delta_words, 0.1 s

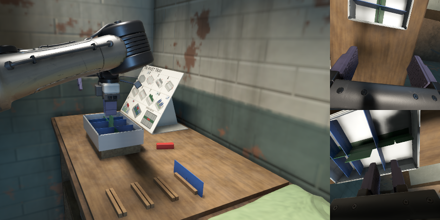R -188 238 869, 0 100 1, 40 1 -92, 24. L -308 193 1087, 16 94 -31, -89 0 -46, 94. Camera 1203, 1 26 97, 100 -3 0

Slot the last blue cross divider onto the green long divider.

R right 45 up 2 near 35 cw 15 L down 1 near 1
